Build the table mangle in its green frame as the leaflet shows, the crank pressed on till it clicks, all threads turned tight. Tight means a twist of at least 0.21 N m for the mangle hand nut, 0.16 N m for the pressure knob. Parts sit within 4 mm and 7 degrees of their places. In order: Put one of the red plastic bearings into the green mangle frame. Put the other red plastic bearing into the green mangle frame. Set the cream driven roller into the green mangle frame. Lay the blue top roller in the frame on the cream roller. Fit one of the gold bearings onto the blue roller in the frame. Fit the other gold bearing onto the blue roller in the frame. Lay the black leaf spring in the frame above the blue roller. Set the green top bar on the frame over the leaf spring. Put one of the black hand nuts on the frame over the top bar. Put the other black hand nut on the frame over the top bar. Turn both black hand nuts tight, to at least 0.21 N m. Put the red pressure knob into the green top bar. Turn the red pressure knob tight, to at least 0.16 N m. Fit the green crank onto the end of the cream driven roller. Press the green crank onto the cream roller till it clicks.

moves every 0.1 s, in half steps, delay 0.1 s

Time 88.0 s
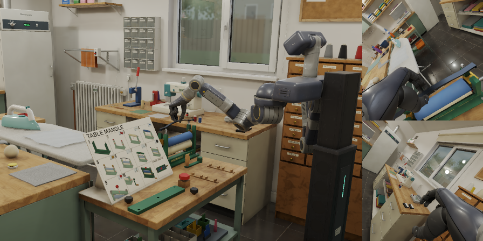C513 R656590796480581555473441576056t515511625i523582626m507582625r490540566l478539560e682637726 L501606715498600500581502441008t515464623i524441625m507441625r490458556l478459551e584598691

L500536498500498500500e511520494
L500532498e511514496
L500526498
L501520496
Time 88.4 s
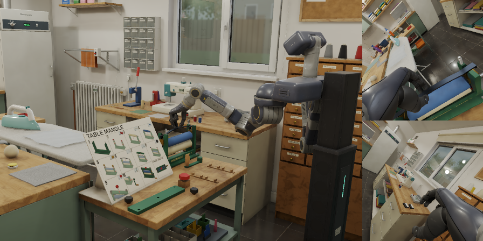C513 R656590796480581555473441576056t515511625i523582626m507582625r490540566l478539560e682637726 L501614715498600500581502442008t515464623i524441625m507441625r490458556l478459551e587603690

L501510496
hold
hold
hold
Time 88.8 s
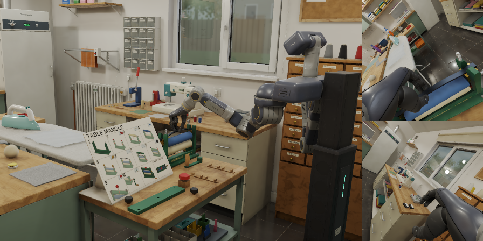C513 R656590796480581555473441576056t515511625i523582626m507582625r490540566l478539560e682637726 L501617715498600500581502442008t515464623i524441625m507441625r490458556l478459551e587605689

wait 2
Lt502488496i499506498r500499500
L502498498
hold
L500498498
Lt502491497i499504498m499505497
Lt500497499i500501499m500502499
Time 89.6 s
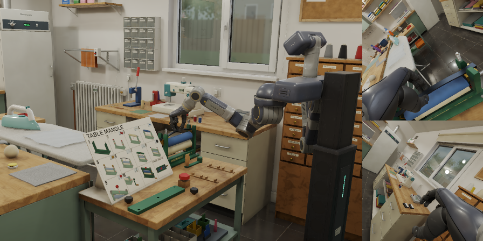C513 R656590796480581555473441576056t515511625i523582626m507582625r490540566l478539560e682637726 L501617715498600500581502442008t516464623i524441625m507441625r490457556l478459551e587605689

Lt500501500i500499500m500499500
Lt500502500i500498500m500498500
Lt500503500i500497500m500497500
Lt500503500i500497500m500497500
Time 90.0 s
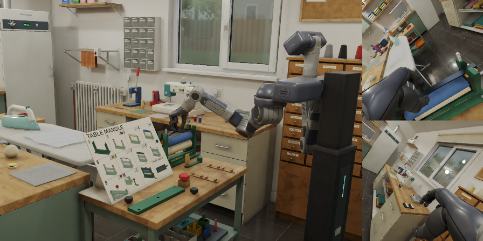C513 R656590796480581555473441576056t515511625i523582626m507582625r490540566l478539560e682637726 L501617715497600500581502442012t515466624i524439625m506439625r490457556l478459551e587605689

Lt500503500m500497500r500501501l500500501
Lt500503500i500498500r500502503l500501503
L500496498i500498501r500503504
L501476496t500502501m500499501r500501506l501502505
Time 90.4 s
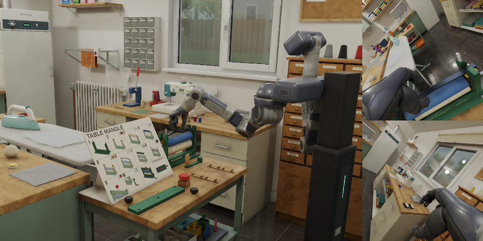C513 R656590796480581555473441576056t515511625i523582626m507582625r490540566l478539560e682637726 L501617715497600500581502442019t515470624i524436625m506436625r490459558l478459553e587605689

L501450496l500500504
L500432498r500500503l500500503
L500426498t500501500r500500502l500500502
L501450496r500500502
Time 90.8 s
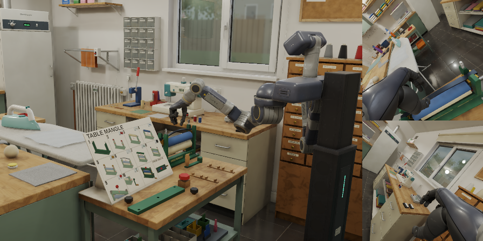C513 R656590796480581555473441576056t515511625i523582626m507582625r490540566l478539560e682637726 L501606715497600500581502442021t515471625i524435626m506435626r490460563l478460557e585600691

Lr500500502l501500502
Lr500500502
Ll501500501
L500500498
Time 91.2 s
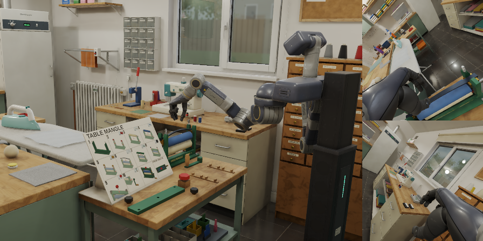C513 R656590796480581555473441576056t515511625i523582626m507582625r490540566l478539560e682637726 L501602715497600500581502442022t515472624i524435626m506435626r490460566l479460559e583596692

hold
L503502478502502502500t500508500i500492500m500492500e508504499
L511510445503502507500t500516500i500484500m500484500e515520494
L516514413507500509500t500521500i500479500m500479500e516536488
L518518398507500509500t500515500e512540486
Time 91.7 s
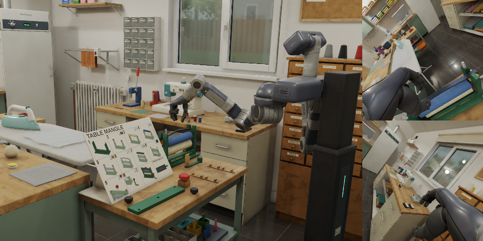C513 R656590796480581555473441576056t515511625i523582626m507582625r490540566l478539560e682637725 L502603710495600501581505441036t515479625i524427626m506427626r490460566l479460559e585598691

L517520393507502509500e504536484
L513522391505502509500e494530485
L507524392503500507500e478528482
L498528394504502503500e462520484
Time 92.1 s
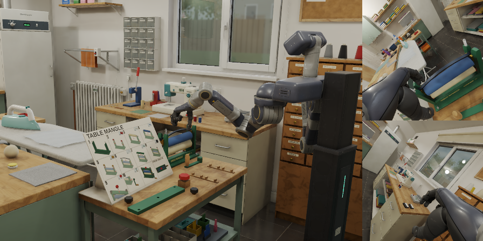C513 R656590796480581555473441576056t515511625i523582626m507582625r490540566l478539560e682637726 L505607688488599506580514441066t515493625i524413626m507413626r490460566l479460559e586606688

L492530394502502500500e448512484
L486532395e438508480
L480534398498500498500e431508473
L475536401496502497500e426506466
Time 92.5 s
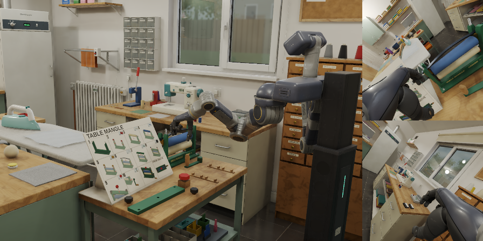C513 R656590796480581555473441576056t515511625i523582626m507582625r490540566l478539560e682637726 L504613665486599508579516441066t515494625i524412626m506413626r490460566l479460559e576609684

L473538401497502495500e423506460
L471538402497502493500e424506456
L469538402497500493500e427506448
L469538402497500495500e432506443
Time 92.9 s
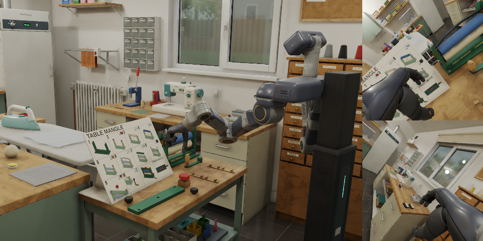C513 R656590796480581555473441576056t515511625i523582626m507582625r490540566l478539560e682637726 L498622644489599506578512439066t515494625i524412626m506413626r490460566l479460559e559610675

L471538402497502495500e439506438
L470538404497502495500e443504434
L468538404497500495500e450504433
L468538404495500495500e454502430
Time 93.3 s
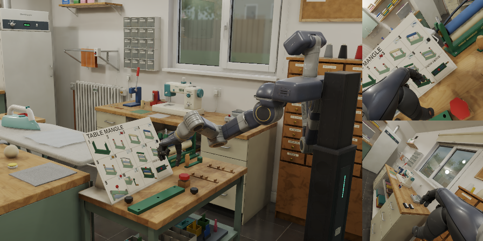C513 R656590795480581555473441576056t515511625i523582626m507582625r490540566l478539560e682637725 L492630623494600504578508438066t515494625i524412626m506413626r490460566l479460559e545611662

L470538404495502495500e459500427
L470538404497502495500e461498425
L471534411497500495500
L476528423496500497500
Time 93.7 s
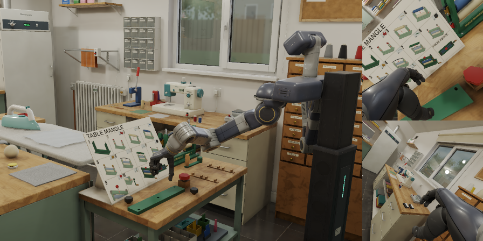C513 R656590795480581555473441576056t515511625i523582626m507582625r490540566l478539560e681637726 L485639602498600502578503437066t515494625i524412626m506413626r490460566l479460559e535611645

L486518447496500499500
L495506477498500500500
hold
hold
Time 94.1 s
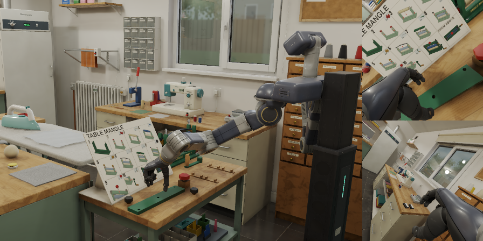C513 R656590795480581555473441576056t515511625i523582626m507582625r490540566l478539560e682637726 L481644590500600500578500437066t515494625i524412626m506413626r490460566l479460559e532611635

L502498500
hold
hold
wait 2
L506520501
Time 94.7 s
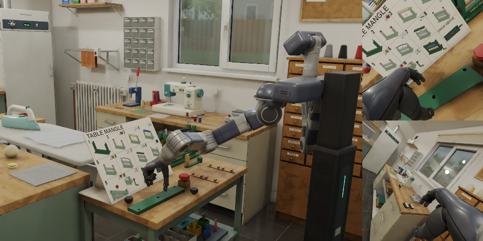C513 R656590795481581555473441576056t515511625i523582626m507582625r490540566l478539560e681637726 L481643590500600500578500437066t515494625i524412626m506413626r490460566l479460559e532611635

L508540503500498502500
L506544503
L504540501
L502536498e508508501
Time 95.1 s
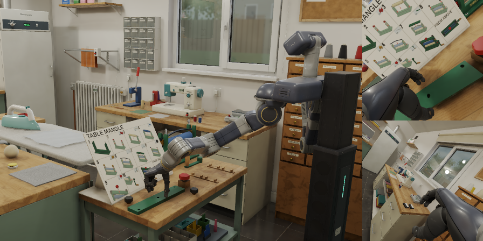C513 R656590795481581555473441576056t515511625i523582626m507582625r490540566l478539560e681637726 L482651591499600500578500438066t515494625i524412626m506412626r490460566l479460559e534614636

L502530498
L502516500
L502506498
hold
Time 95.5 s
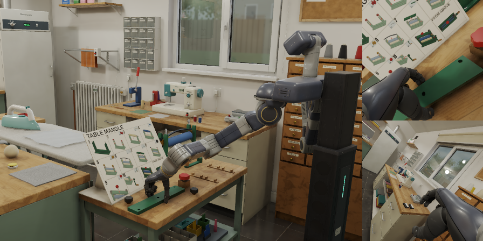C513 R656590795480581555473441576056t515511625i523582626m507582625r490540566l478539560e681637725 L482657591499600500578500438066t515494625i524412626m507413626r490460566l479460559e536616637

hold
Lt500496500i500503500m500504500
Lt500490500i500510500m500510500
Lt500494500i500502500m500503500r500500499
Lt501485499i499506500m500507499r500500497l500500498
Lt502477496i499509499m499510497
